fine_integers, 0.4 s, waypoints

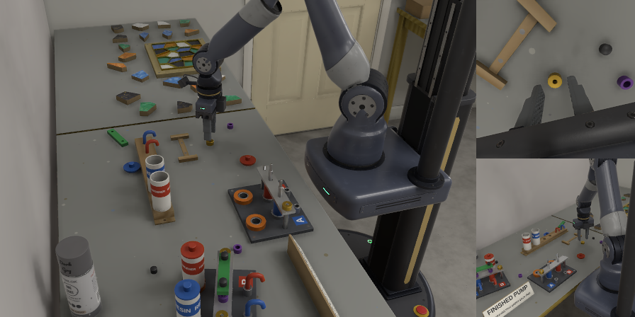R 401 -218 40, 0 1 -100, -51 -86 -1, 35. Base. Camera 702 975 808, -25 -78 -57, -96 30 2
40114,-21803,3956,-30240,8198,58,3498,0,0,0

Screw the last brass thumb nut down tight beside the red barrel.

40114,-21614,1523,-30331,8192,-11,3498,7,2,-1
